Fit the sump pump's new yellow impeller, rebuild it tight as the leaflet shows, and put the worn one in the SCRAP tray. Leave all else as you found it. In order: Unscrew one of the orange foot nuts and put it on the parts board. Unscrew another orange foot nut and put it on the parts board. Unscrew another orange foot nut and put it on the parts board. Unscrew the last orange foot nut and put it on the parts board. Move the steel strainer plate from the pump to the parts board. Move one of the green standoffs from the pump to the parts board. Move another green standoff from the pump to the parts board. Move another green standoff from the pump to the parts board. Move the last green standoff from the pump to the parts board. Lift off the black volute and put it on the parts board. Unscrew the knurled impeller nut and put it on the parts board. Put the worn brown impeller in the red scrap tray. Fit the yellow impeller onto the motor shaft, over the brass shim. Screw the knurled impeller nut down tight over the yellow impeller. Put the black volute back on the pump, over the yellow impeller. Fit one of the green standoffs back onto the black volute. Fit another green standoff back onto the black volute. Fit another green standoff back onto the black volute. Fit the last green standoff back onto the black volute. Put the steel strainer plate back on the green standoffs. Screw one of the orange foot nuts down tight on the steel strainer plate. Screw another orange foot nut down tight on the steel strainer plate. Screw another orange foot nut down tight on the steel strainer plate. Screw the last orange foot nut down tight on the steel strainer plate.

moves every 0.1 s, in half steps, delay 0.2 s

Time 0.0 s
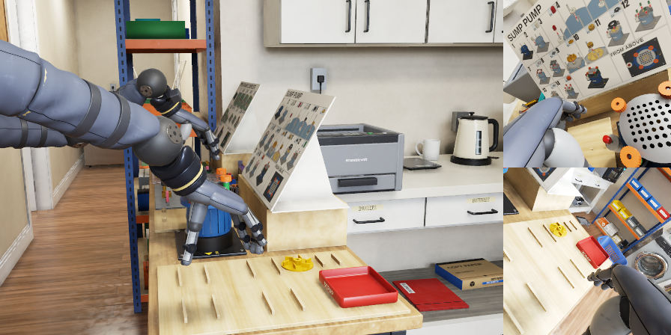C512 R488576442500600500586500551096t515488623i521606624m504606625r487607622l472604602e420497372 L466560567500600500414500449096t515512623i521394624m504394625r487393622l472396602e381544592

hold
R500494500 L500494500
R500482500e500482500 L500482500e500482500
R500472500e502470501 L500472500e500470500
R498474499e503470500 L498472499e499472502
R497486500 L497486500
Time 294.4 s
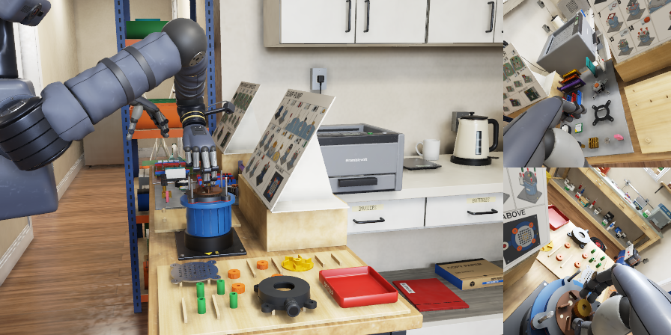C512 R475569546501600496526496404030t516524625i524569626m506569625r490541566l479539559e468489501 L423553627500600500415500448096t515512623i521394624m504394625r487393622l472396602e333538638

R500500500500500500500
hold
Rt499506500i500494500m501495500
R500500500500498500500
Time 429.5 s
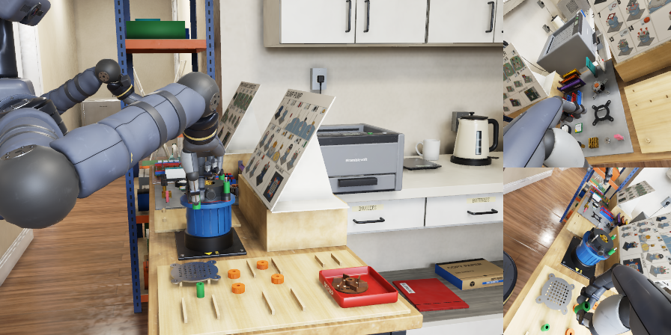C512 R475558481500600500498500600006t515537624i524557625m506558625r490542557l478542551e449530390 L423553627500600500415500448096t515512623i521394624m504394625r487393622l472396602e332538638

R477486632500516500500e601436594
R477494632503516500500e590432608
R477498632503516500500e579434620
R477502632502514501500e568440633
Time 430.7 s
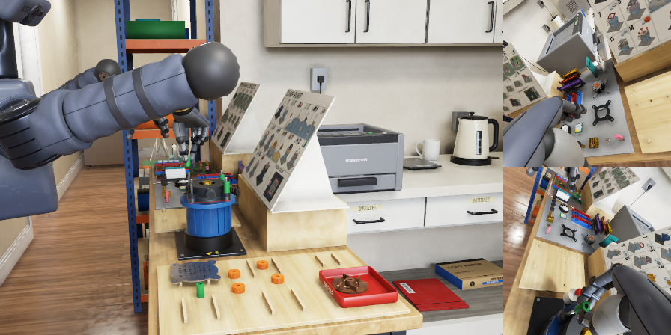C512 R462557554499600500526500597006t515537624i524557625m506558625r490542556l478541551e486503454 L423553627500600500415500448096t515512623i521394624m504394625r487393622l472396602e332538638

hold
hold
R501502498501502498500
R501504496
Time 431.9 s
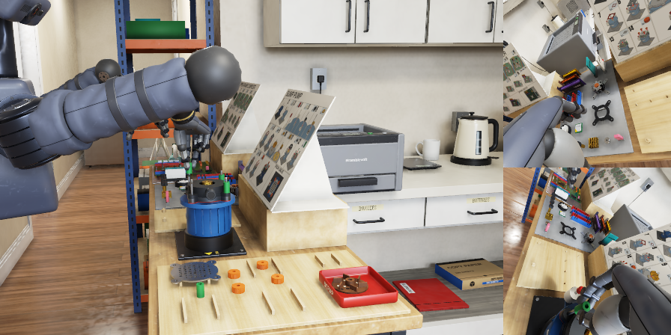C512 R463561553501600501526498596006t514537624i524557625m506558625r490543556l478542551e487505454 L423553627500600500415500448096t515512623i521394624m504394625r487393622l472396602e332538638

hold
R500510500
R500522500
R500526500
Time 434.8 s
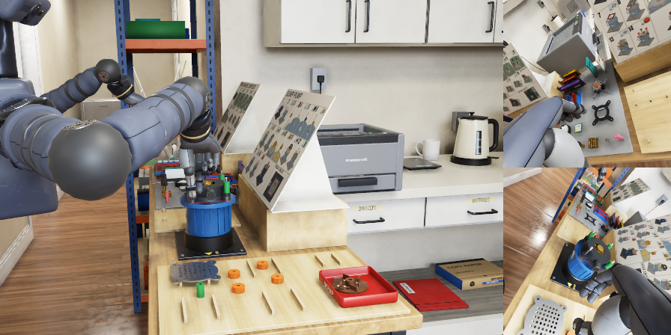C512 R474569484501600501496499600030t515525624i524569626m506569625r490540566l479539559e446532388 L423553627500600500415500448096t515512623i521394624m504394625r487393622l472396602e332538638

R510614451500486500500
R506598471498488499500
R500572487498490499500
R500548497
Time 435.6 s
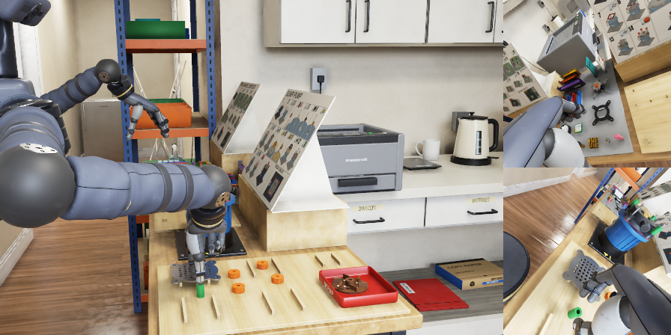C512 R476600472500600500482500598030t515524624i524569626m506569625r490540566l479539560e439534385 L423553627500600500415500448096t515512623i521394624m504394625r487393622l472396602e332538638

hold
R500502500t500505500i500495500m500496500
R500512500i500494500m500495500
R502524501t500505500i500494500m500495500
R502522501t500505500i500494500m500495500
R500516500t500504500i500494500m500495500
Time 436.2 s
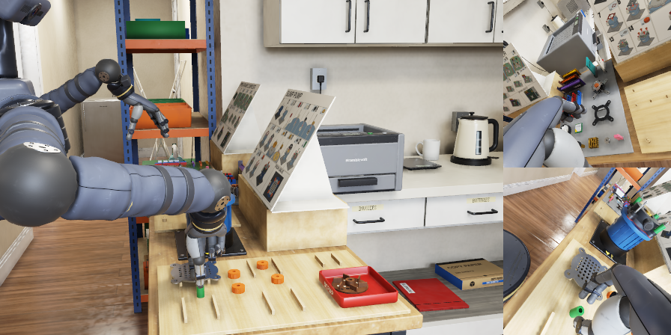C512 R476602472500600500483500598021t515529625i524564626m506565625r490540566l479539560e441533386 L423553627500600500415500448096t515512623i521394624m504394625r487393622l472396602e332538638

Rt500505500i500494500m500495500
Rt500505500i500494500m500495500
Rt500505500i500494500m500495500
Rt500502499i499497499m500499499
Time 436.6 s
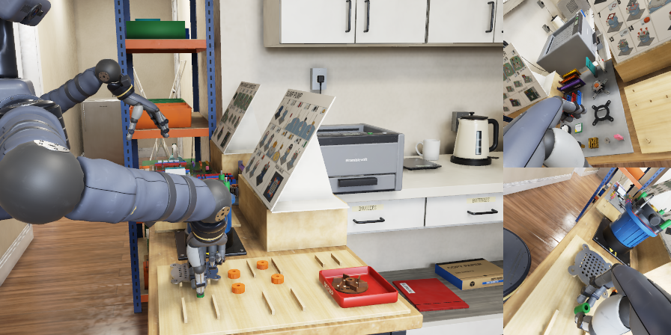C512 R476605472500600500482500598009t515534625i524557626m506559625r490540566l479539560e441533386 L423553627500600500415500448096t515512623i521394624m504394625r487393622l472396602e332538638

Rt500506497i499497498m500498498r500500499l500500499
Rt501511496i498496498m500496498r500500497l501500497
R500496500
R500474500r500500497l501501497e491508498
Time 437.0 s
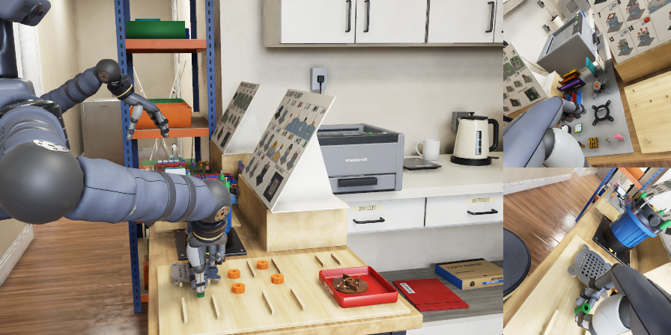C512 R476605472500600500482500598007t515535624i524555626m506558625r490540565l478539559e441533386 L423553627500600500415500448096t515512623i521394624m504394625r487393622l472396602e332538638

R500452500i499494498m499495498r500500497l501501497e485512496
R500454500500498500500
R499462502499494502500r500500497l500500498
R499448504499486502500
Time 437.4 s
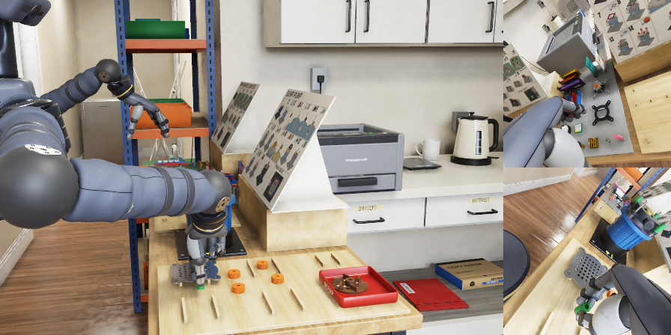C512 R476597472501600500482500598006t515536624i524555626m506558625r490540561l479540555e439535385 L423553627500600500415500448096t515512623i521394624m504394625r487393622l472396602e332538638

R499424510500478500500r500501497l500500498
R498400527500468500500
R492386546499458502500
R487390571499452502500r500501499l500501499
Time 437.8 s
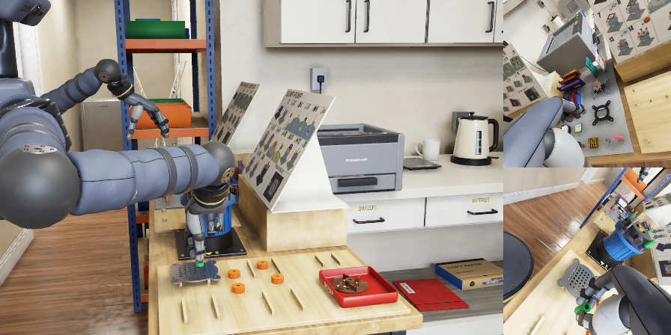C512 R476584473500600500470500595005t515536624i524555626m506558625r490541558l479540553e444533387 L423553627500600500415500448096t515512623i521394624m504394625r487393622l472396602e332538638

R485404592499448502500
R483424609499446502500e612430606
R482444621500446503500r499501499l500501499e602426624
R479462627502448501500e588434640
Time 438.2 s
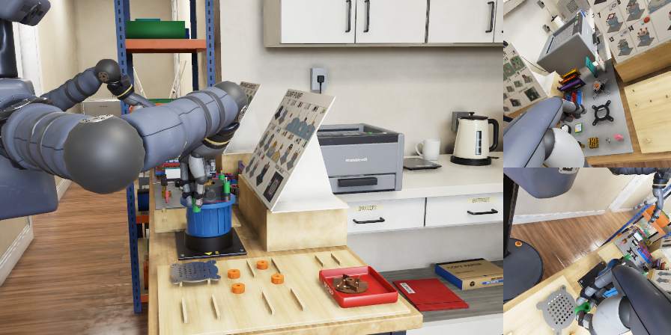C512 R474561490500600500437500578005t515536624i524555626m506558625r490542557l478541552e467521405 L423553627500600500415500448096t515512623i521394624m504394625r487393622l472396602e332538638

R478476625500452500500e572450647
R480488604500462500500e549468625
R485494576500472500500
R491498550502482501500
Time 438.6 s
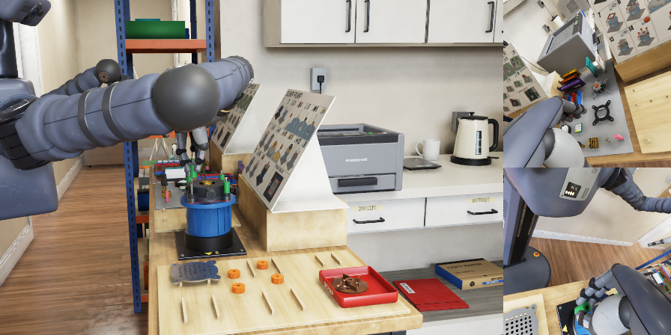C512 R469553517500600499413500549005t515536624i524555626m506558625r490542556l478542551e483509435 L423553627500600500415500448096t515512623i521394624m504394625r487393622l472396602e332538638

R496502536503488500500
R495512537501484498500
R494524542500480500500
R495526530500486500500
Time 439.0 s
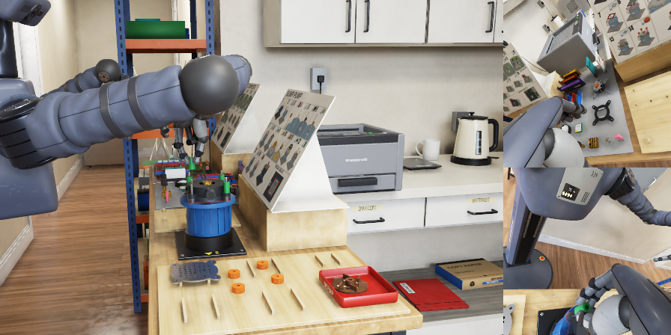C512 R468553528500600499407500536005t515536624i524555626m506558625r490542556l478542551e487509448 L423553627500600500415500448096t515512623i521394624m504394625r487393622l472396602e332538638

R498520512500492500500e503504515
R500510497e500500500
Re500500497
hold
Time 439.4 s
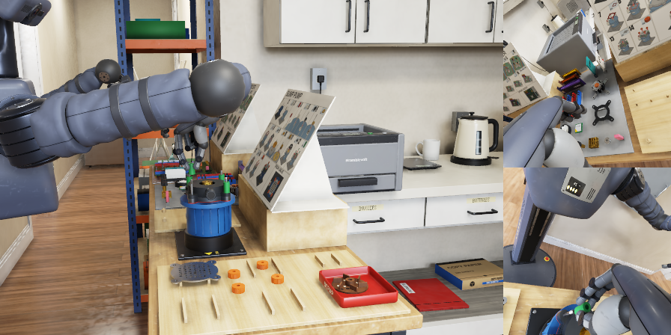C512 R467558534499600499403500526005t515536624i524555626m506558625r490542556l478542551e488510453 L423553627500600500415500448096t515512623i521394624m504394625r487393622l472396602e332538638

hold
R500504500504500501500
R498508496509500502500
R500510494
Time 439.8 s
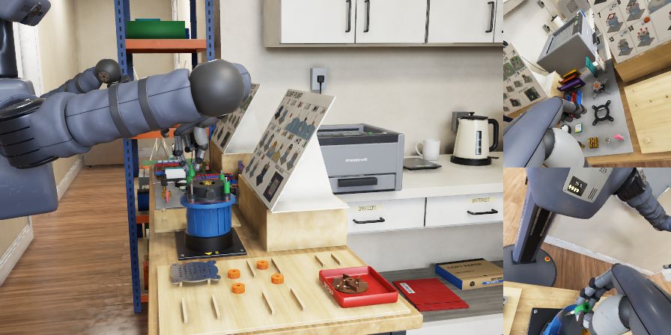C512 R467558534499600499404500526005t515536624i524555626m506558625r490542556l478542551e488511453 L423553627500600500415500448096t515512623i521394624m504394625r487393622l472396602e332538638

R500508497
R500508500
R499508502
R500506500
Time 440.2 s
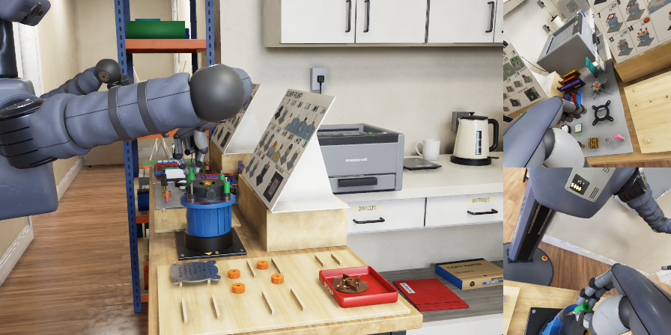C512 R467560533499600503404498526005t515536624i524555626m506558625r490542556l478542551e488512451 L423553627500600500415500448096t515512623i521394624m504394625r487393622l472396602e332538638

R501504498
R501504498
R500502500
hold
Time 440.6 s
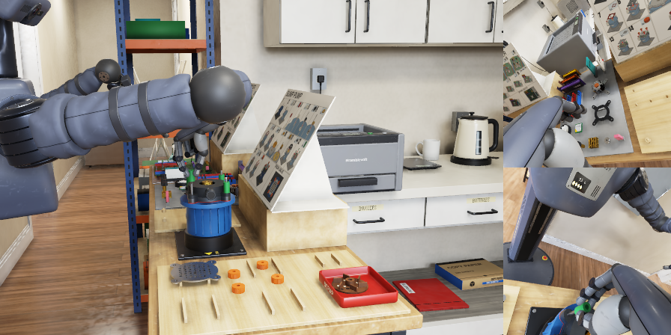C512 R467562533499600503404498526005t515536624i524555626m506558625r490542556l478542551e488513451 L423553627500600500415500448096t515512623i521394624m504394625r487393622l472396602e332538638

hold
R500510500
R500522500t500508498
R498526499e501508498
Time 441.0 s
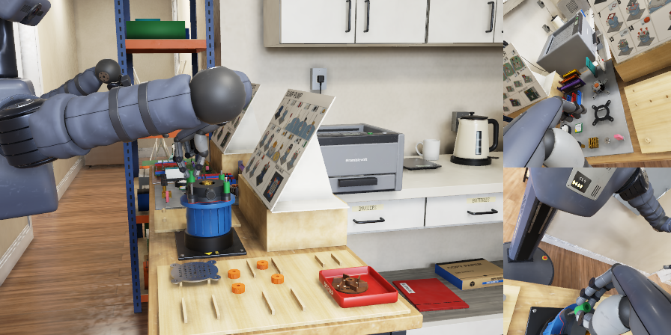C512 R467563533499600503404498526005t515536624i524555626m506558625r490542556l478542551e488514451 L423553627500600500415500448096t515512623i521394624m504394625r487393622l472396602e332538638

R498526499e501508498
R500524500e501508498
R500522500502500501500e502510501
R500514500e500502500
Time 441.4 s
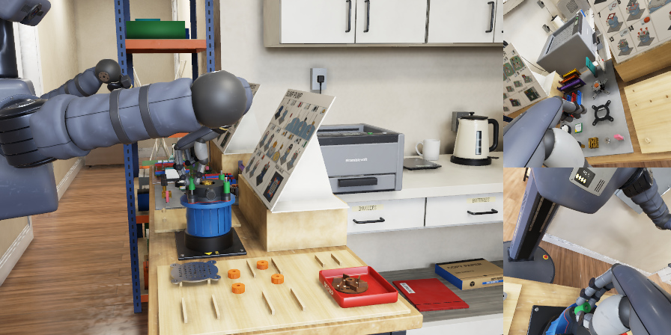C512 R467568533499600503404498526006t515535624i524554626m506558625r490542556l478542551e489516451 L423553627500600500415500448096t515512623i521394624m504394625r487393622l472396602e332538638

hold
hold
Rt501507498i499496498m500497498
R500498500t500502499i500499499m500499499
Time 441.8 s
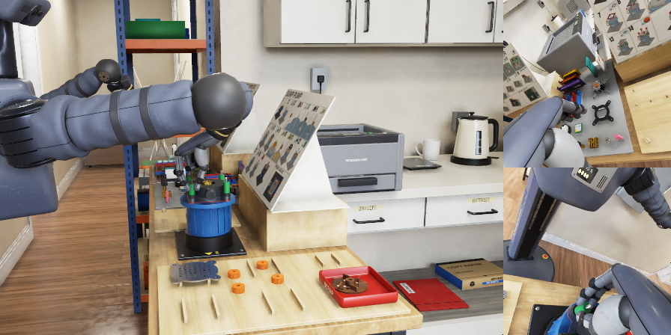C512 R467570533498600503404497526005t514535624i524554626m506557625r490542556l478542551e488516451 L423553627500600500415500448096t515512623i521394624m504394625r487393622l472396602e332538638

R500476500t500499500i500501500m500501500
R500454500t500498500i500502500m500502500
R500454500t500497500i500503500m500503500
R498466499t500496500i500504500m500504500
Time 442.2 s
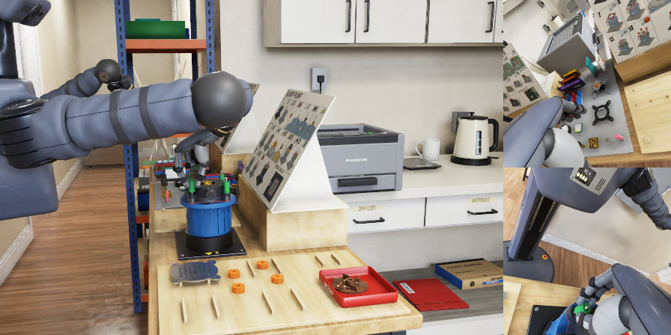C512 R467565533498600503404497526009t514534624i524556625m506559625r490542556l478542551e488514451 L423553627500600500415500448096t515512623i521394624m504394625r487393622l472396602e332538638

R500476500t500490500i500514500m500510500r500500503l500498504
R500480500t501492500i500512500r500499504l500499503
R500488500r500498507l501498506
Rm501502500l501499504
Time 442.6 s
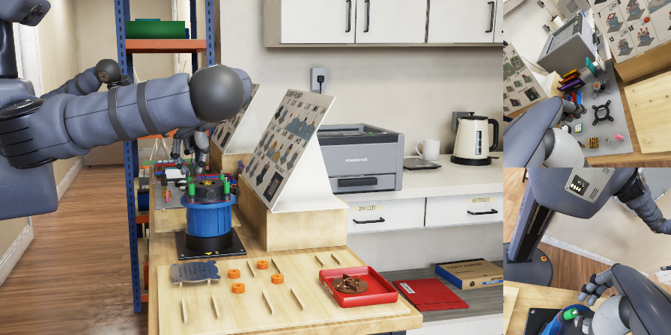C512 R467559533498600503404497526028t514525624i524568625m506568625r490542559l478540554e488512451 L423553627500600500415500448096t515512623i521394624m504394625r487393622l472396602e332538638

Rr500501503l500500503
Rr500500502l500500502
R500500500r500500502
hold
Rt500483500i497517500m497516500r500497506
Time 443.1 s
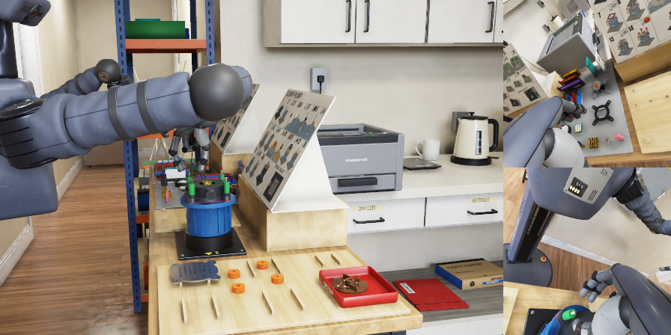C512 R467559533498600503404497526032t515523624i524570625m507570625r490541565l478539559e488512451 L423553627500600500415500448096t515512623i521394624m504394625r487393622l472396602e332538638

Rt500471500i496519501m498521502r500502511
Rt501471499i497522499m498524502r499503512
Rt500478497i499515499m499524499r499505513
Ri500512499m500520498r499507512
Ri500508499r499508512
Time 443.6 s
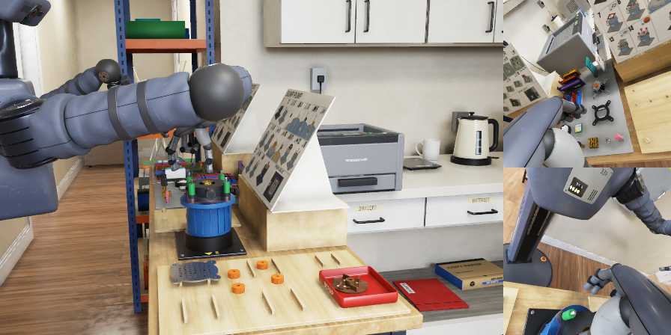C512 R467559533498600503404497526085t515494624i521593625m504595627r489542578l478539559e488512451 L423553627500600500415500448096t515512623i521394624m504394625r487393622l472396602e332538638

Ri501508499m500505499r500510512
Ri501507498r500511511
Ri501507497r500513510
Ri500505498r500515509
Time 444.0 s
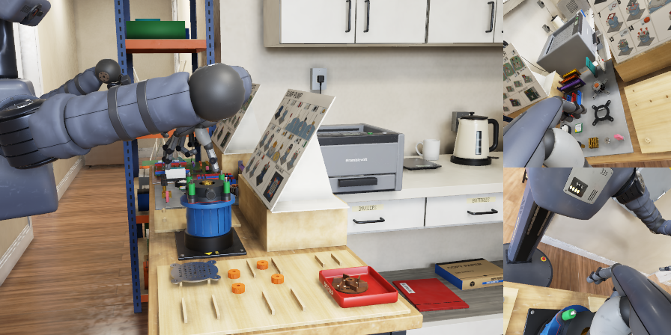C512 R467559533498600503404497526096t515486622i521606624m504611625r488552594l478539559e488512451 L423553627500600500415500448096t515512623i521394624m504394625r487393622l472396602e332538638

Rr500516508
Rr500513506
Rr500509505
R501492496500506500500r500507505
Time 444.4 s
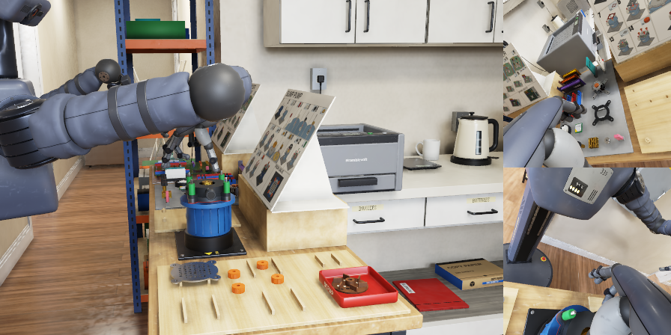C512 R467559533498600503404497526096t515486622i522612622m504611625r488572607l478539559e488512451 L423553627500600500415500448096t515512623i521394624m504394625r487393622l472396602e332538638

R500480487498514499500r500506504
R501478474498520499500r500506504
R501484462500524500500r499506504e487490444
R502492457500522500500r499506504
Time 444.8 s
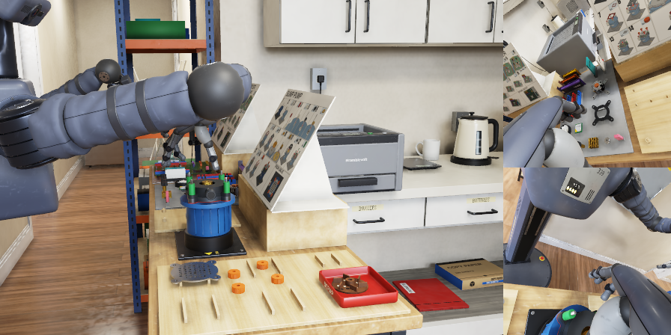C512 R467556531499600502406498533096t515486622i522612622m504611625r488582613l478539559e487511446 L423553627500600500415500448096t515512623i521394624m504394625r487393622l472396602e332538638

R503496463500516500500r500506503
R504506451499518502500r500507503
R507516427499530502500r500507502
R508536407498544499500r500507502
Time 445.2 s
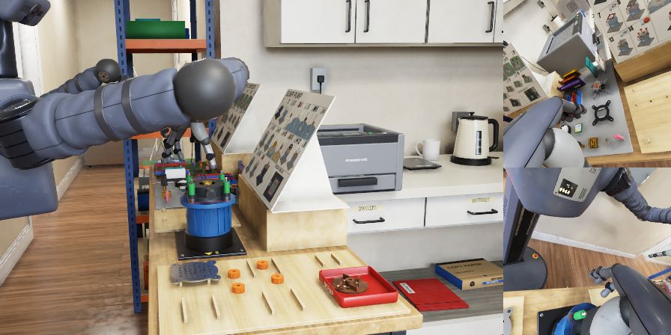C512 R467554522499600503412498547096t515486622i522612622m504611625r488590618l478539559e483511433 L423553627500600500415500448096t515512623i521394624m504394625r487393622l472396602e332538638

R506562400498554499500r500507501
R504590412497558500500r500507501
R505610436497558500500r500507500
R504618459497554500500r499507500
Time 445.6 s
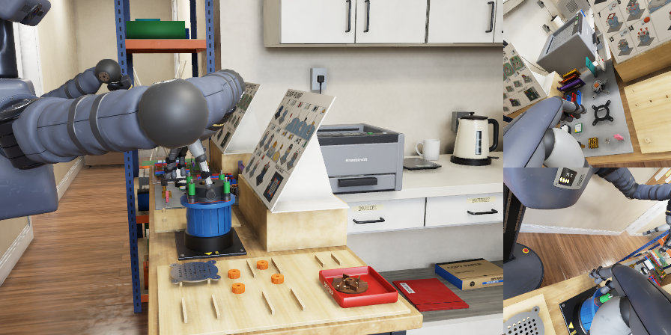C512 R469565502500600502434499575096t515486622i522612622m504611625r488600620l478539559e469522407 L423553627500600500415500448096t515512623i521394624m504394625r487393622l472396602e332538638

R501620474500550500500r499507500
R500604484500542500500r500505500
R501574493498532499500
R501548498498520499500r500501500
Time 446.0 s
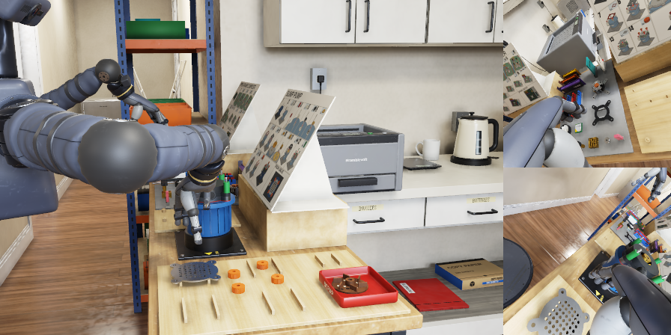C512 R469591494500600500469500595096t515486622i522612622m504611625r487610620l478539559e459530396 L423553627500600500415500448096t515512623i521394624m504394625r487393622l472396602e332538638

R500534500500510500500
R502522501501504498500
R500510500
hold
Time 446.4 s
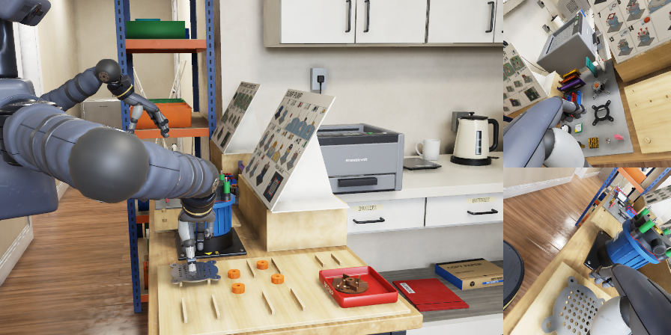C512 R469602493500600500482500598096t515486622i522612622m504611625r487611620l478539559e459531397 L423553627500600500415500448096t515512623i521394624m504394625r487393622l472396602e332538638

R500500500500500500500
hold
R499506502
R497518503
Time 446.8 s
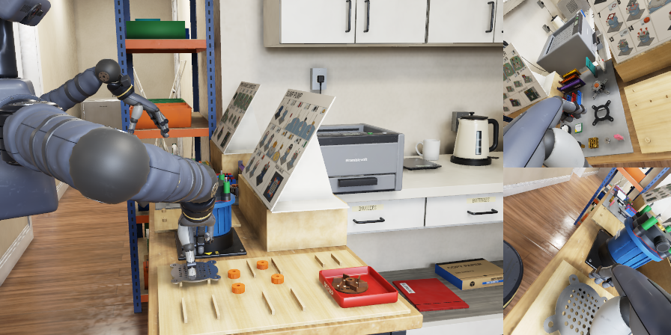C512 R469602493500600500482500598096t515486622i522612622m504611625r487611620l478539559e459531397 L423553627500600500415500448096t515512623i521394624m504394625r487393622l472396602e332538638

R497524503500502500500
R499524502
R500516500
hold
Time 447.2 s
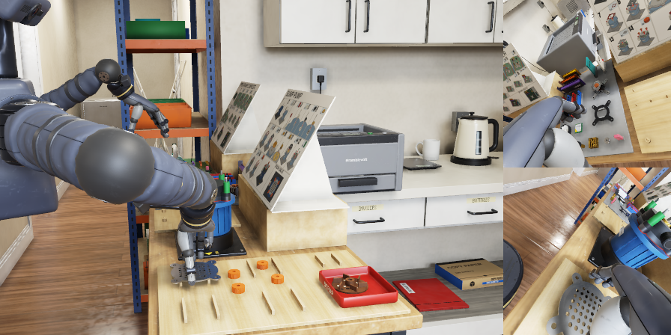C512 R469607494500600500483500599096t515486622i522612622m504611625r487611620l478539559e460531398 L423553627500600500415500448096t515512623i521394624m504394625r487393622l472396602e332538638

hold
R500500500
hold
Rt499514503i500493503m500490502r500493502
Rt498517503i500492503m500492501r500491503
Rt499515502i500494502m500492501r500492502
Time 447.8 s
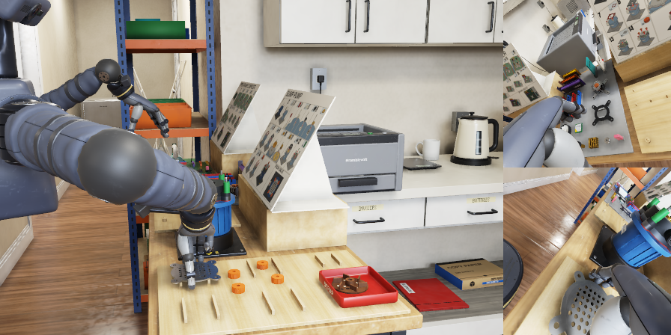C512 R469608494500600500483500599096t515486622i522612622m504611625r487611620l478539559e461531398 L423553627500600500415500448096t515512623i521394624m504394625r487393622l472396602e332538638

Rt500515500m500495501r500495501
Rt500518500i500497500r500496500
Rt499523500i500495501r500495500
Rt499523499m500495501
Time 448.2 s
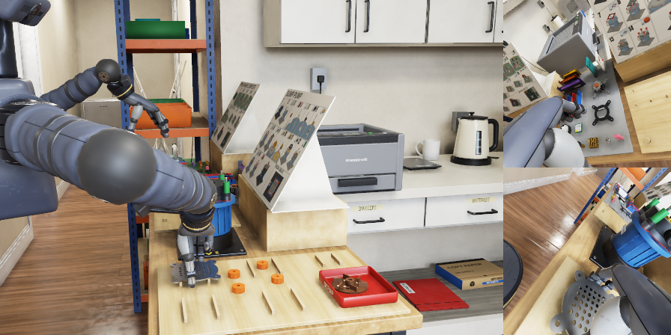C512 R469607494500600500483500599091t515500624i522605624m504607625r487603622l478539559e460531398 L423553627500600500415500448096t515512623i521394624m504394625r487393622l472396602e332538638

Rt499523499
Rr501494502
Rr501493502
hold
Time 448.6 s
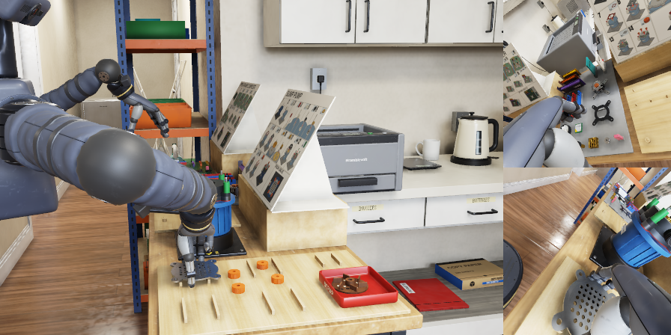C512 R469607494500600500483500599089t515502624i522605624m504608625r486604622l478539559e460531398 L423553627500600500415500448096t515512623i521394624m504394625r487393622l472396602e332538638

hold
R502476501
R502452501
R498452499
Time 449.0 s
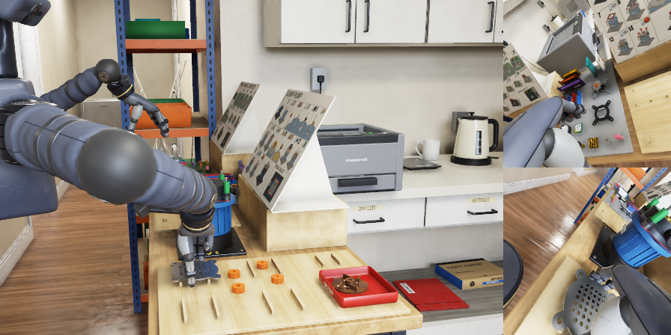C512 R469607494500600500483500599090t515503624i522606624m504609625r486605622l478539559e460531398 L423553627500600500415500448096t515512623i521394624m504394625r487393622l472396602e332538638

R498460499500504500500
R503454500500514500500
R507438504500524500500
R519412511500538500500
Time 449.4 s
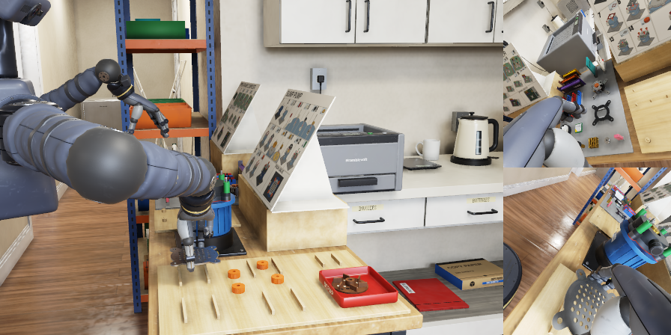C512 R469597494500600500486500599090t515503624i522606624m504609625r486605622l478539559e457530395 L423553627500600500415500448096t515512623i521394624m504394625r487393622l472396602e332538638

R532390522500552500500
R546388536500560500500
R557400553500566500500
R555416578500570500500e585450585
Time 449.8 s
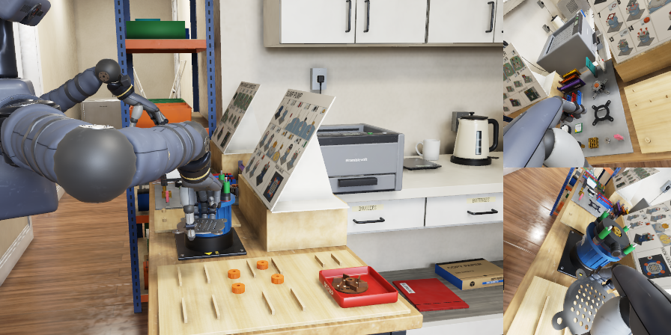C512 R474577497501600500518500598089t515503624i522606624m504609625r486605622l478539559e458528396 L423553627500600500415500448096t515512623i521394624m504394625r487393622l472396602e332538638

R544432597500570500500e595434617
R518454615498570499500e595426651
R490472620500568497500e580428675
R475486604500556497500e553442663
